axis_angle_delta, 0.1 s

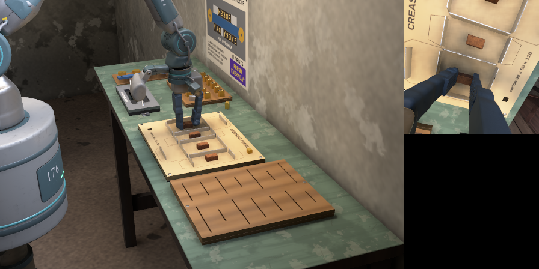R 429 325 10, -1 0 -100, -91 -42 1, 28. Base. Camera 681 -1115 651, -12 90 -42, 99 12 -3

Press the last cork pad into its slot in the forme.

position: 0.0 0.1 0.0; gripper: 3.9
base: 0.0 0.0 0.0
